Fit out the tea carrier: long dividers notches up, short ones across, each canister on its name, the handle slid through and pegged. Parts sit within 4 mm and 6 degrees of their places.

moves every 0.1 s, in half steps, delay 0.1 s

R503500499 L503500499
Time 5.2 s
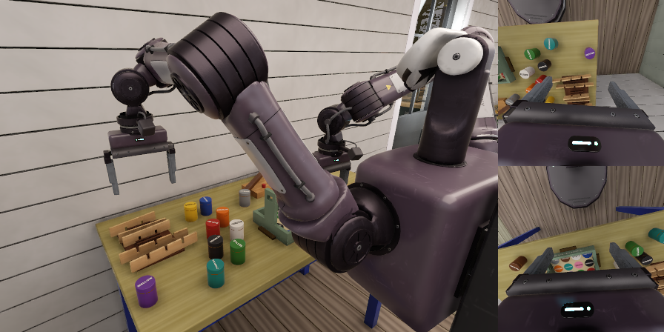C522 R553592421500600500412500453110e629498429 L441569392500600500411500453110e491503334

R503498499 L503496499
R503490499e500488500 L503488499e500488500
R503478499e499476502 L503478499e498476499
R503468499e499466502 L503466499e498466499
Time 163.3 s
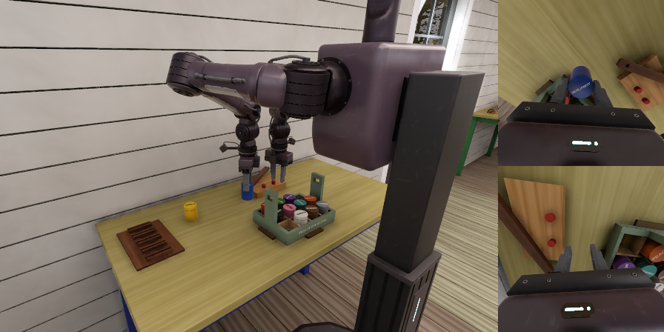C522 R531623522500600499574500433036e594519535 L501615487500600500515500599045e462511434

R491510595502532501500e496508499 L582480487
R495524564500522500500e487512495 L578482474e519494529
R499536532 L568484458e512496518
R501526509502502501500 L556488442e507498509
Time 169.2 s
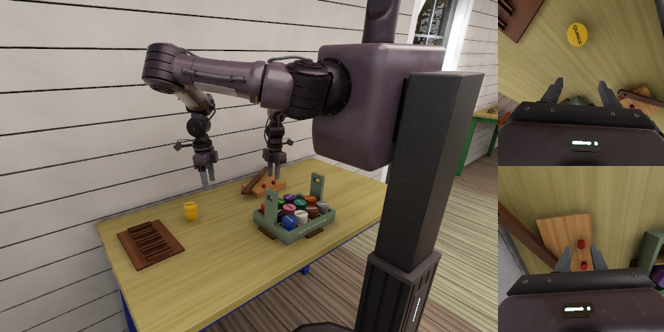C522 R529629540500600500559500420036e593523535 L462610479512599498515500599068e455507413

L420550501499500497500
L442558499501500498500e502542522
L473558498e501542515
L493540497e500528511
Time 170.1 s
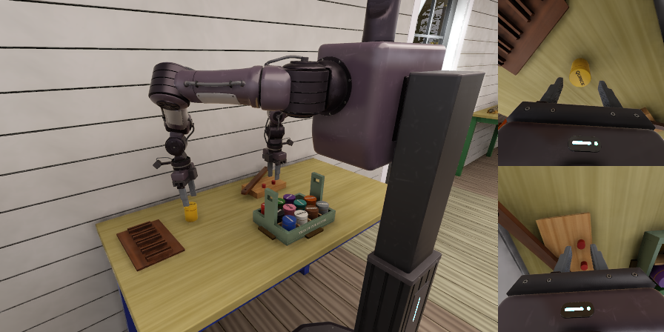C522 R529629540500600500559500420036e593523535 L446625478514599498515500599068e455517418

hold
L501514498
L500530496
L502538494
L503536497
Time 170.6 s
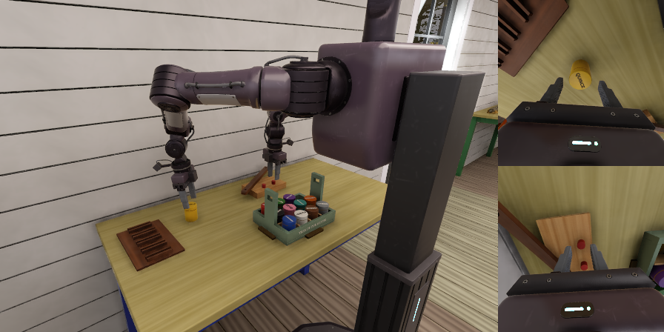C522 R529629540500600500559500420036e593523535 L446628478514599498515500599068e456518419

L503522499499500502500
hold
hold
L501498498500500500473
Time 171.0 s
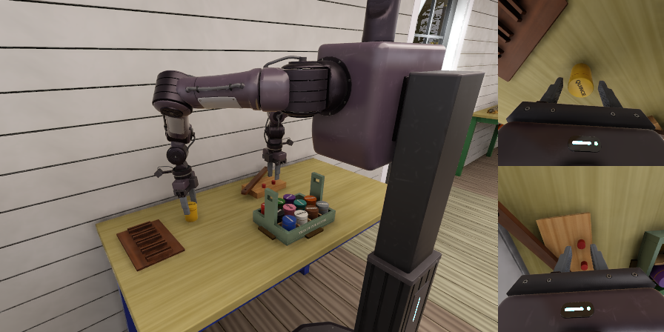C522 R529629540500600500559500420036e593523535 L446633478514599498515500599068e456521421

hold
L500500500
hold
L503500499
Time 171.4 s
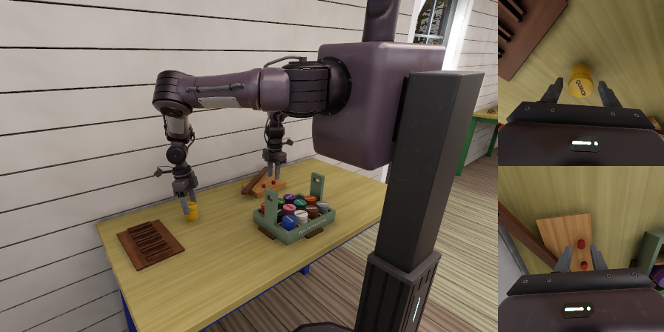C522 R529629540500600500559500420036e593523535 L446633478514599498515500599068e456521421

hold
hold
hold
L503494499500500500494
L506470500
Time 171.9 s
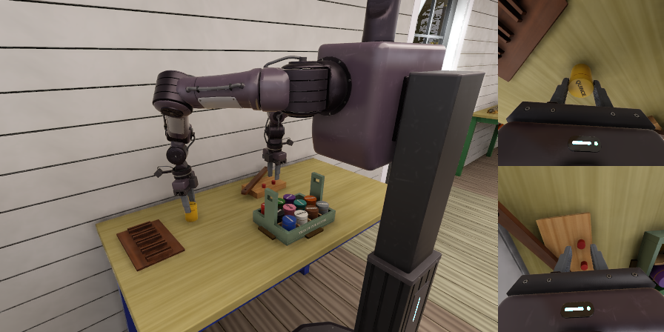C522 R529629540500600500559500420036e593523535 L446633478514599498515500599045e456521421

L516444502
L549440506
L582450510
L598466512
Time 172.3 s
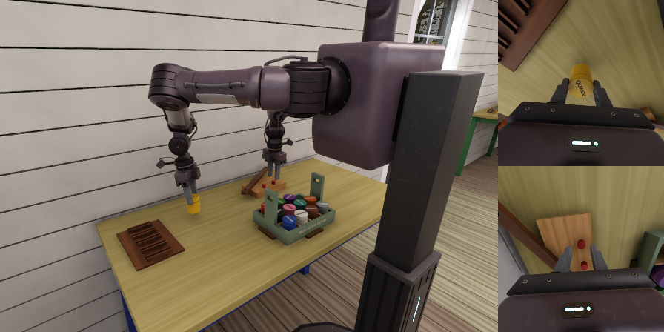C522 R529629540500600500559500420036e593523535 L451623479514599498515500599045e455516417

L606480515e503490514
L609488516e507492526
L608488516
L608486516
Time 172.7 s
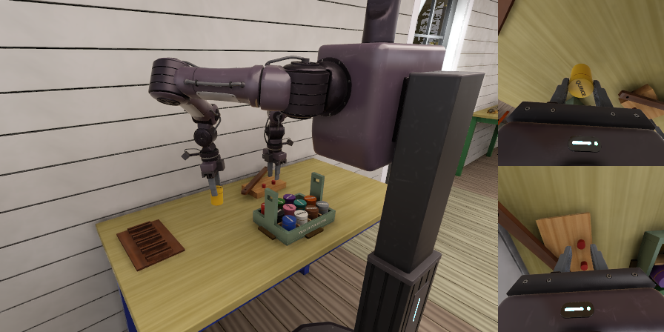C522 R529629540500600500559500420036e593523535 L474618483513599498515500599045e456514419

L608486514
L608488516
L608488516
L608486516e527502558
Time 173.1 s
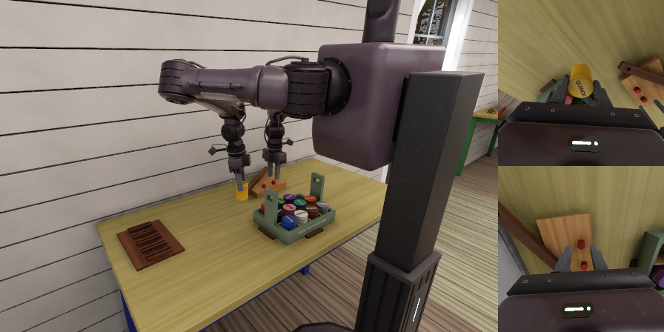C522 R529629540500600500559500420036e593523535 L497615487513599498515500599045e459515428

L608486516e532500562
L606488515e538504562
L606488513
L606486515
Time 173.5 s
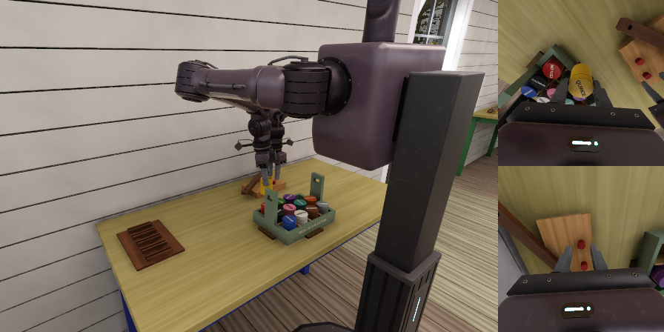C522 R529629540500600500559500420036e593523535 L521612491514599497515500599045e466516441

L606490515
L604506514
L591524514
L558540510
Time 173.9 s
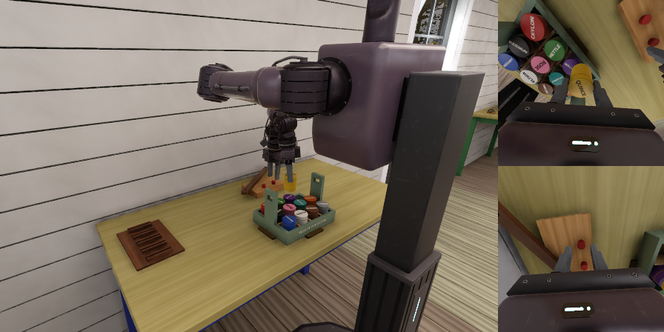C522 R529629540500600500559500420036e593523535 L544611495514599497515501599045e479519455

L523548502503500499500e524522516
L505532498e504510501
Le500502500
hold
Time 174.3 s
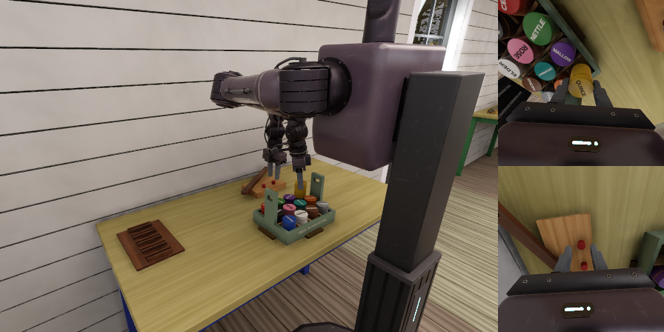C522 R529629540500600500559500420036e593523535 L552619496514599498515500599045e485524460

hold
hold
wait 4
L499500497
hold
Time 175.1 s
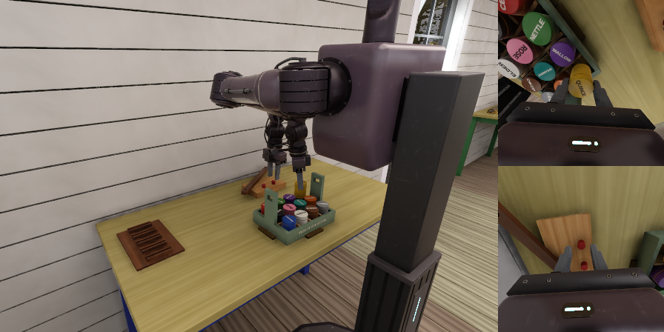C522 R529629540500600500559500420036e593523535 L552619496514599498515500599045e485523460

hold
hold
L501508498
L499516497499500502500
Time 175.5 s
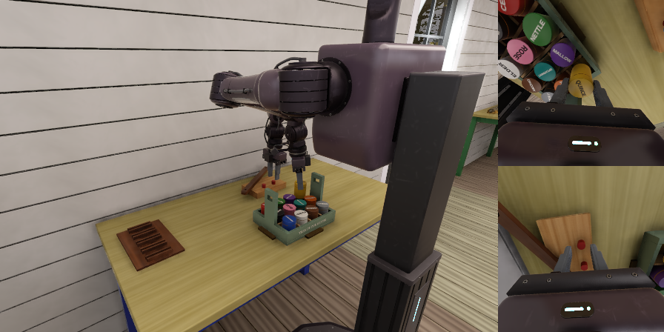C522 R529629540500600500559500420036e593523535 L552619496514599498515500599045e485523460

L499518497
L501520498
L503526497
L503530499
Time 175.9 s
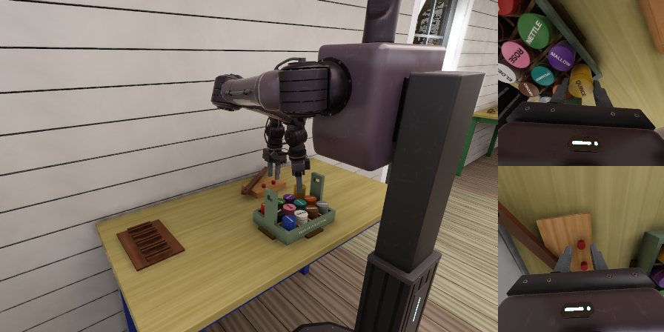C522 R529629540500600500559500420036e593523535 L551624496513599498515500599045e486525460

L500532500
L499530497
L501518498
hold
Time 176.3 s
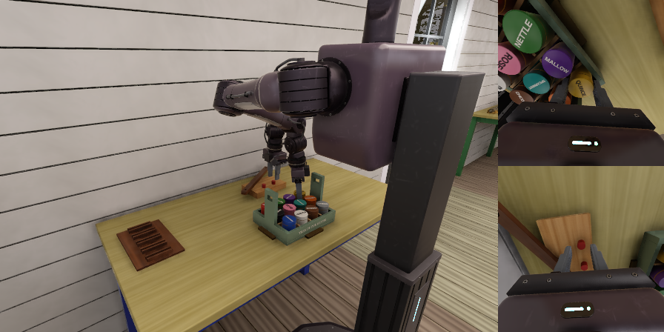C522 R529629540500600500559500420036e593523535 L551630496513599498515500599045e487529460

hold
L501502498500500500510
L499502497500500500508
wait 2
L501500498
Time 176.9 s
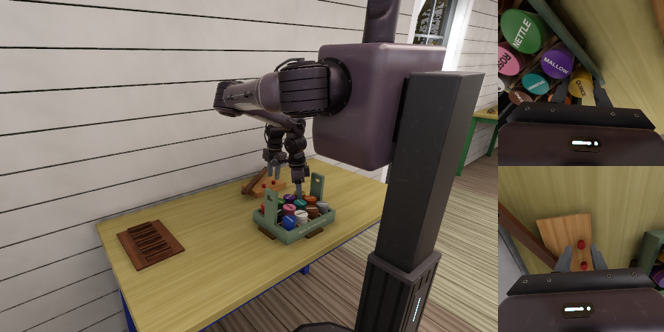C522 R529629540500600500559500420036e593523535 L551630496514599498515500599049e487530460

hold
L501494498
L497470497
L490446494500498500500
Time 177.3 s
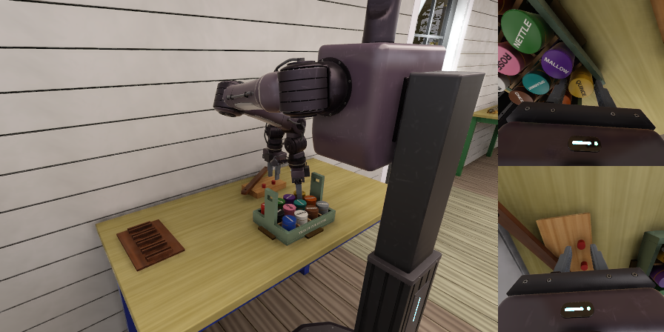C522 R529629540500600500559500420036e593523535 L551630496513599498515500599053e487530460

L472456489499484502500
L453480482499470502500
L440494477499464504500
L436502477497462503491
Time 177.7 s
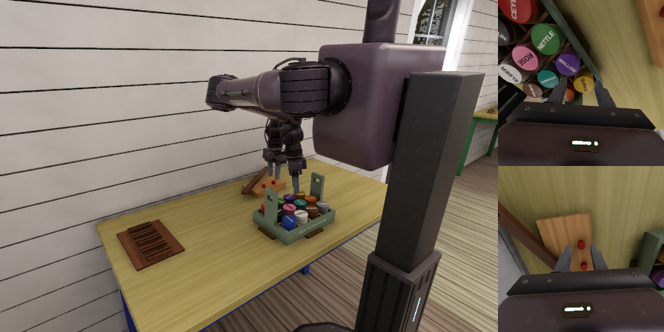C522 R529629540500600500559500420036e593523535 L545621494513599499504501600053e480525456

L436504482497462503500
L439504487499464504500e468496466
L442504495499464504500e473492470
L444504506499462504500
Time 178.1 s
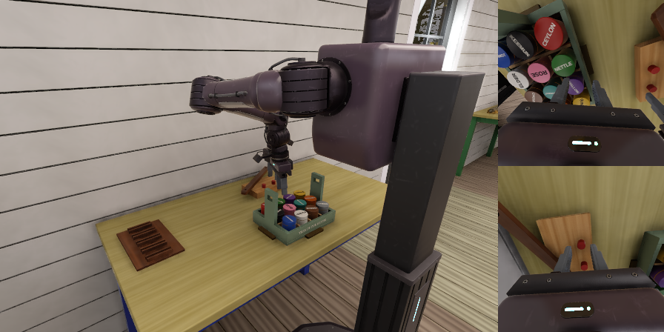C522 R529629540500600500559500420036e593523535 L531622490510599500475502597044e471525447

L446504518498462506500
L449504526498462506500
L452504535499464504500
L453504544499464504500
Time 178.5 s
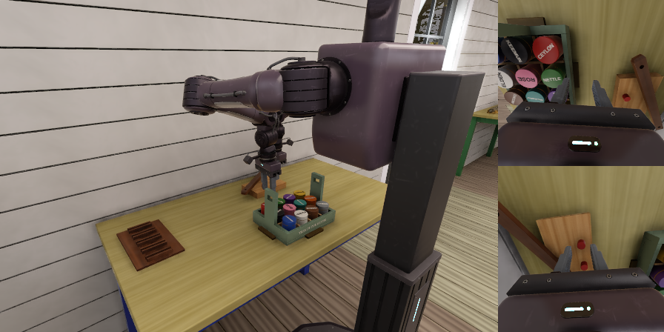C522 R529629540500600500559500420036e593523535 L519623493507600501448502585044e468525443

L455504549499462504500
L457504550499462504500
L457504550499462504500
L456504552499464504500
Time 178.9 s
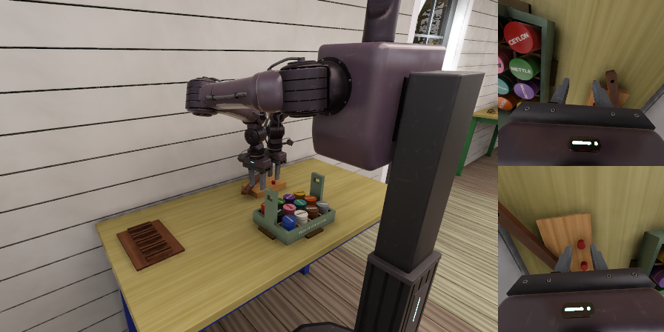C522 R529629540500600500559500420036e593523535 L508623504504600501426502567044e470527445

L459504551499464504500
L463510546498466506500
L473524532499476504500e527508523
L485534516501488503500
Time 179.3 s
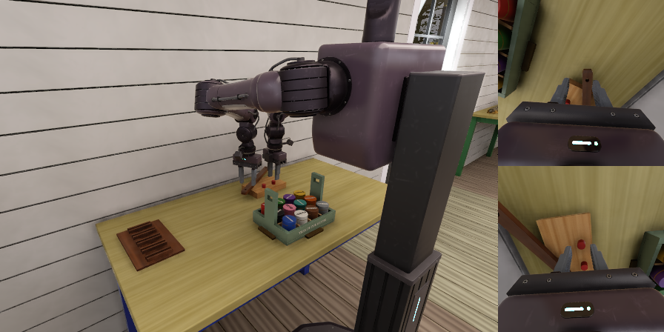C522 R529629540500600500559500420036e593523535 L499625515501600500410501544044e475529451

L493524506
hold
L501500498500500500500
hold
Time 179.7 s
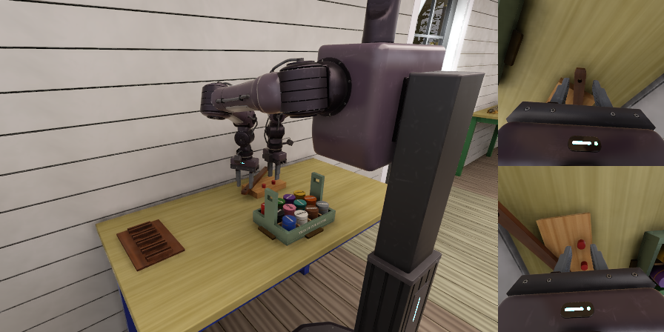C522 R529629540500600500559500420036e593523535 L497630518500600500408500539044e478530453

hold
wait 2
L501514496
L503530493
L503538493
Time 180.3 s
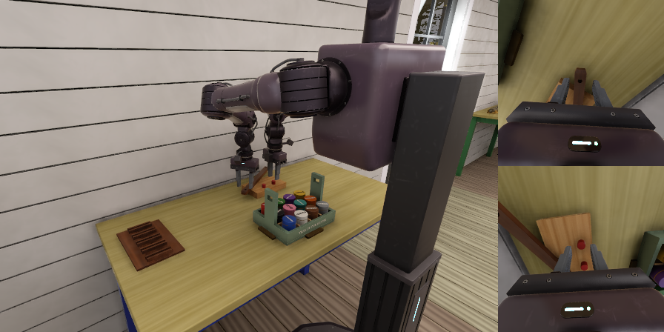C522 R529629540500600500559500420036e593523535 L497631517500600500408500539044e478531453

L501536496
L501522498
hold
hold
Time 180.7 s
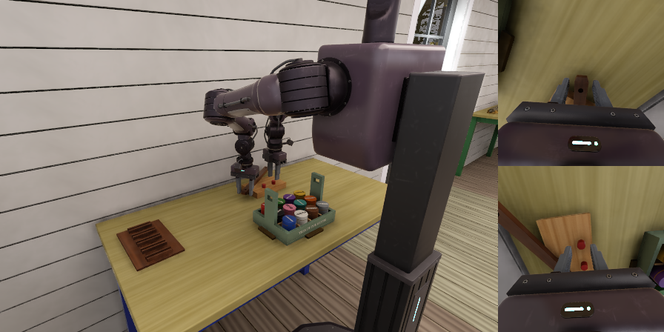C522 R529629540500600500559500420036e593523535 L497638517500600500408500539044e480535453

L501500498500500500460
L501500498500500500460
L501500498500500500460
L501500498502500501461
hold
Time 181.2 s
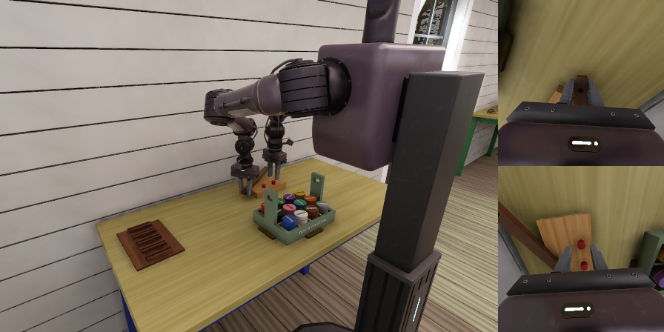C522 R529629540500600500559500420036e593523535 L497638517500600500408500539023e480535454

hold
R501496498 L501494498
R503478499 L500472496
R507454503 L492448488
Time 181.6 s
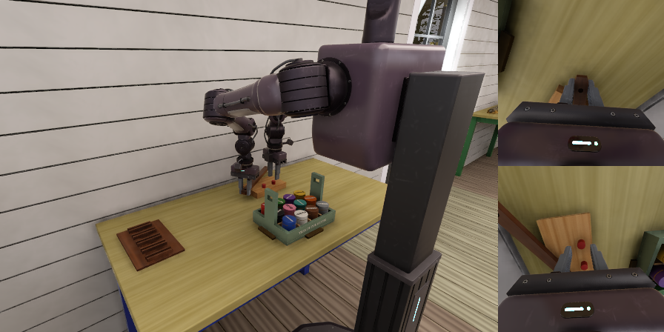C522 R529629540500600500559500420036e593523535 L497637517500600500408500539023e480535453

R516434508 L472448461501504498500
R527426515 L454464435501510498500e439470442
R528422517 L444476418500512500500e437470431
R528430517 L442482416500512500500
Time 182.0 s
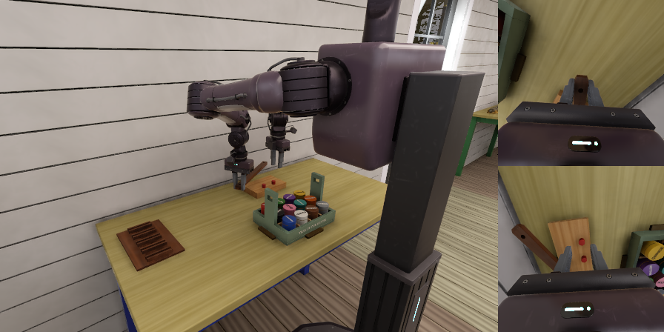C522 R533614543499600500559500420036e600515537 L489627507500600501410500543023e470529445

R523468513 L442484418500512500500
R514502508 L441484419500512500500
R507512503 L441486419498510499500
L440486417498510499500
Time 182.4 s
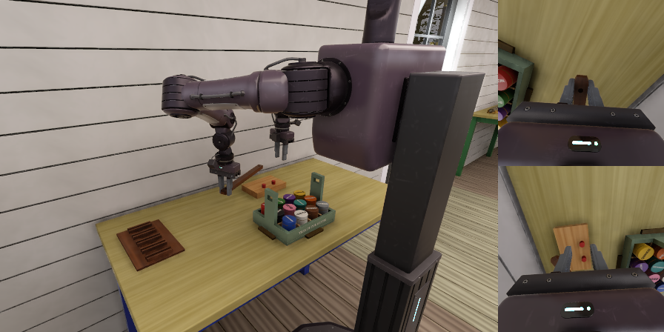C522 R537608546500600500559500420036e605511538 L476624488500600500414500552023e458524427

L442484418500512500500e475476413
L442484418502512501500
L442484418500510500500
L442486418500510500500
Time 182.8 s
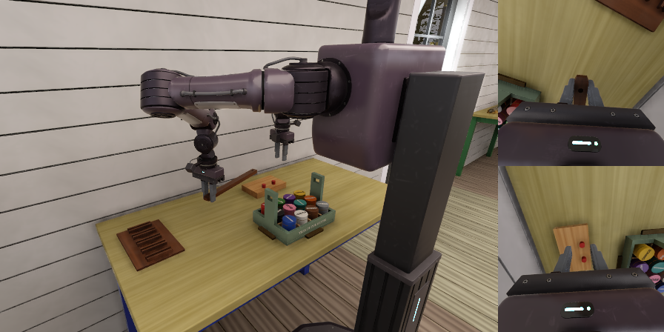C522 R537609546500600500559500420036e605512538 L463620470500600500419500559023e453519407

L443484420500512500500
L442484418500512500500
L444484418500510500500
L446486417500510500500e515492422
